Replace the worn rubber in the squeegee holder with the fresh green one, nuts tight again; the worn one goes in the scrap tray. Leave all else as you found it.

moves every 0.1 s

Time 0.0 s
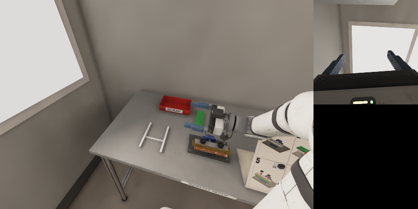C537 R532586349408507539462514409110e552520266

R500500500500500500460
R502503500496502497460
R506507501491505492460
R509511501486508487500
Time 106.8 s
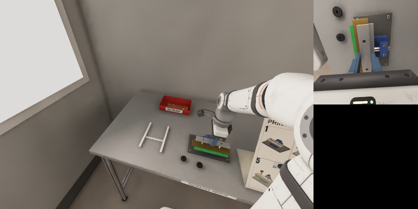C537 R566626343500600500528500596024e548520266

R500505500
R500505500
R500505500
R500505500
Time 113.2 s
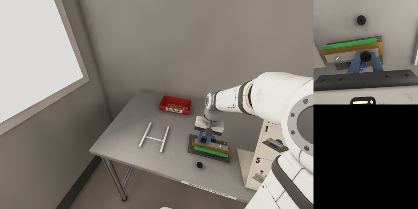C537 R557628346500600500406500534027e547520268

R500502500
hold
hold
R500501500500525500500
R500501500500550500500
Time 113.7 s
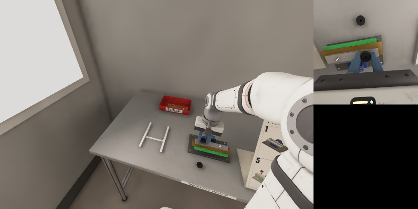C537 R557628346500600500410500544027e547520269

R500501500500563500500
R500501500500564500500
R500501500500564500500
R500501500500564500500
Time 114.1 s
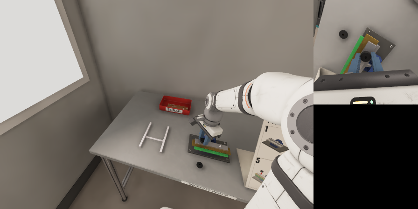C537 R557628346500600500477500597027e547520269

R500501500500564500500
R500501500499564500500
R500501500499564500500
R500501500499564499500
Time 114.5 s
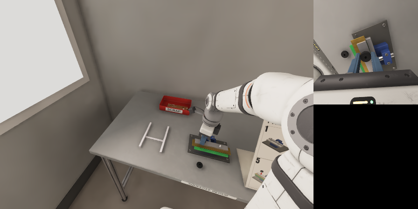C537 R557628346500600500562500579027e547520268

R500501500499564499500
R500501500499564500500
R500501500500564500500
R500501500500564500500
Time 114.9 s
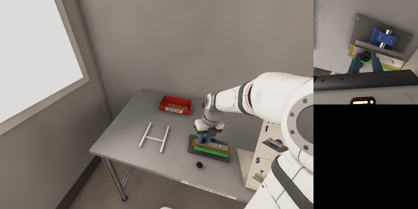C537 R557628346500600500600500501027e547520269

R500501500500564500500
R500501500499564500500
R500501500499564500500
R500501500499564500500
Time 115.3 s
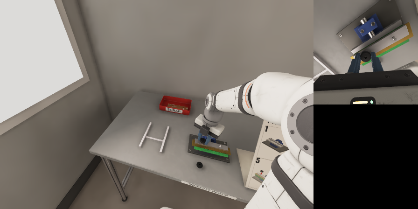C537 R557628346500600500563500422027e547520269

R500501500499564499500
R501501500499564499500
R501501500499564500500
R500501500500564500500
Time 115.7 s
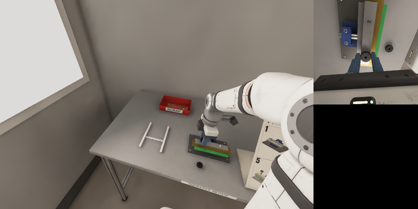C537 R557628346500600500490500401027e548520269

R500501500499564500500
R500501500499564500500
R500501500499564499500
R500501500499560500510
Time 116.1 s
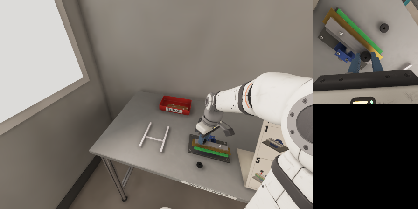C537 R557628346500600500410500456027e547520269

R500500500500538500500
R500499500500510500500
R500498500500477500500
R500499500500452500500
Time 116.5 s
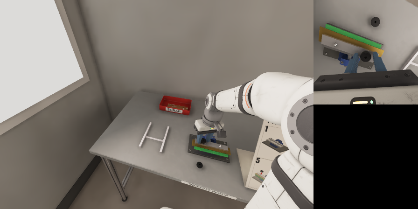C537 R557628346500600500401500483037e547520269

R501500500500439500500
R500500500500437500500
R500500500500437500500
R500500500501437500500
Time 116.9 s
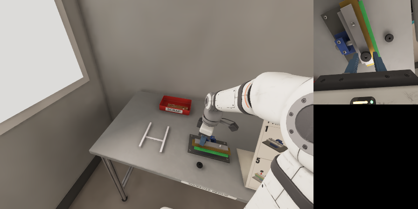C537 R557628346500600500457500410037e547520269

R500500500501437501500
R500500500500437501500
R500500500500437500500
R500500500500437500500
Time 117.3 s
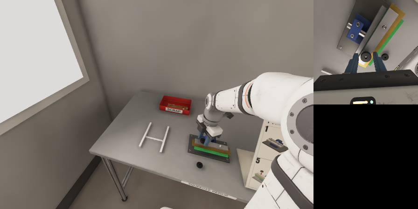C537 R557628346500600500543500410037e547520268

R500500499500437500500
R500500500500437500500
R500500500500437500500
R500499500500437501500
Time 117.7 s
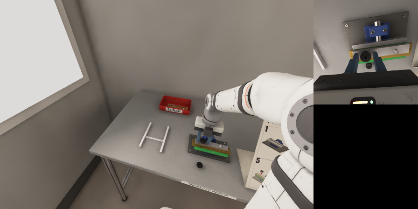C537 R557628346500600500597500477037e547520269

R500500500500437501500
R500500500500437500500
R500500500501436500500
R500500500501436500500
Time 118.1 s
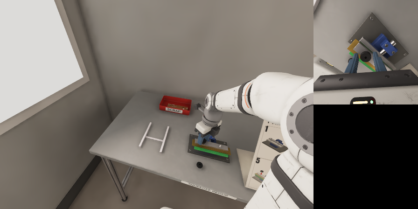C537 R557628346500600500579500561037e547520269

R500500500500437500500
R500500500500437500500
R500500500500437500500
R501499499500437501500
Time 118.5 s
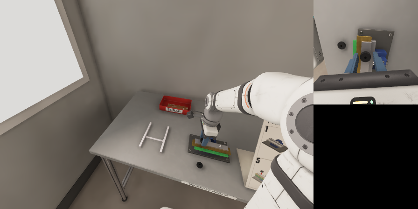C537 R557628346500600500502500600037e547520269

R500499500500437501500
R500500500501441500484
R500500500501463500500
R500500500500490500500
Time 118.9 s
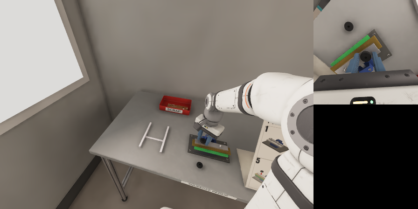C537 R557628346500600500432500574029e547520268

R500500500500524500500
R500500500500548500500
R500500500500561500500
R500500500499563500500
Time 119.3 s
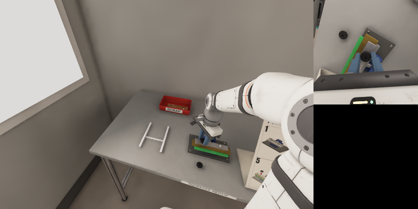C537 R557628346500600500480500598027e547520268

R500500500499563500500
R500500500499563500500
R500500500499564500500
R500500500499564500500
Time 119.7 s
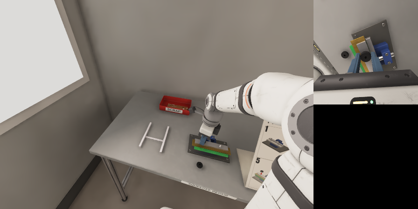C537 R557628346500600501564500577027e547520268

R500500500499563500500
R500500500499563500500
R500500500499563500500
R500500500499563500500
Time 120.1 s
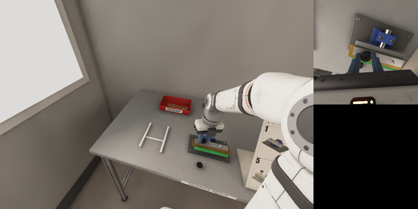C537 R557628346500600500600500499027e547520268

R500500500500563500500
R500500500500563500500
R500500500499563500500
R500500500499564500500
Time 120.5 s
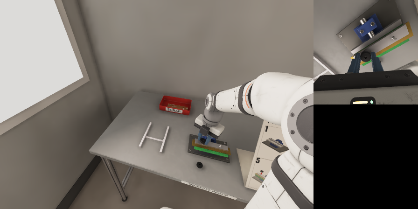C537 R557628346500600500562500422027e547520269

R500500500499564499500
R500500500499563499500
R500500500499563499500
R500500500500563500500
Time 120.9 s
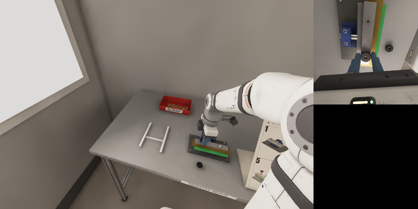C537 R557628346500600500477500403027e547520269

R500500500500563500500
R500500500500563500500
R500500500499563500500
R500500500499559500500
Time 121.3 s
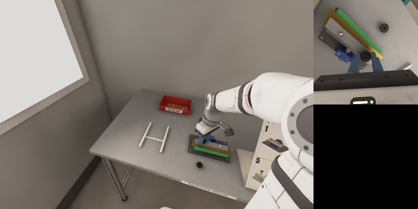C537 R557628346500600500410500456027e547520269

R500500500500539500500
R500500500500516500500
hold
hold
R500500500500499500510
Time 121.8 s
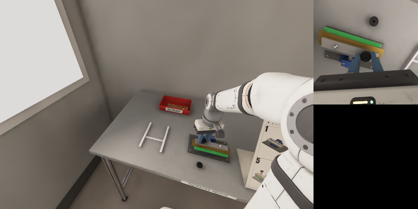C537 R557628346500600500401500489027e547520269

R500500500500494500500
R500500500500474500500
R500500500500452500500
R500500500500439500500
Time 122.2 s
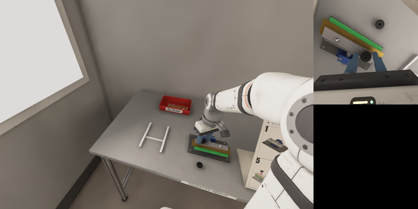C537 R557628346500600500410500456037e547520269

R500500500500437501500
R500500500500437501500
R500500500501437501500
R500499500501437500500
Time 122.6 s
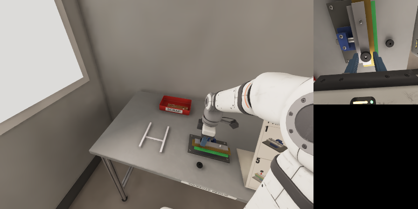C537 R557628346500600500478500403037e547520269

R500499500500437500500
R500500500500437500500
R500500500500437501500
R500500500500437501500
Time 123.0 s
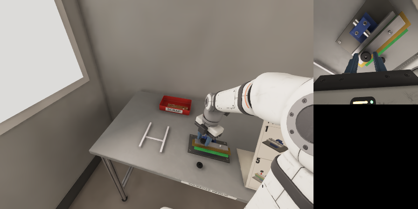C537 R557628346500600500553500415037e547520269

R500500500500437500500
R500500500501437500500
R500500500501437500500
R501500500500437500500
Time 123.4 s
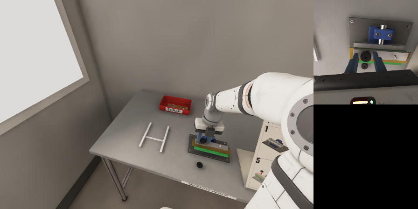C537 R557628346500600501600500499037e547520269

R500500500500436500500
R500499500500436500500
R500499499500437500500
R500500500500437500500
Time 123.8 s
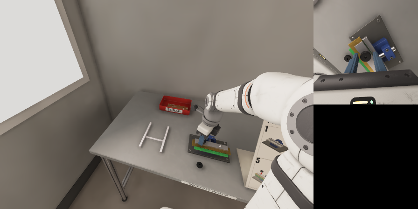C537 R557628346500600500563500577037e547520269

R500500500500437501500
R500500500500437501500
R500500500501437500500
R500500500501437500500
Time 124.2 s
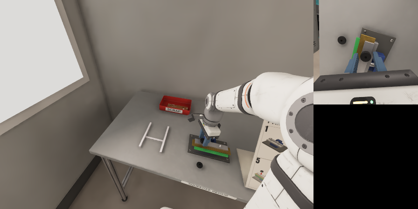C537 R557628346500600500480500598037e547520269

R500500500500441500483
R500500500500463500500
R500500500500490500500
R500499499500523500500
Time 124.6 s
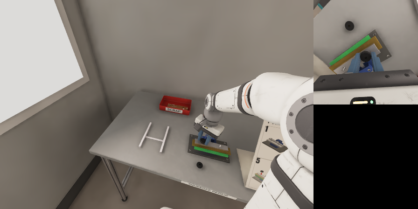C537 R557628346500600500432500574027e547520269

R500499500500548500500
R500499500500561500500
R500499500500564500500
R500499500500564500500
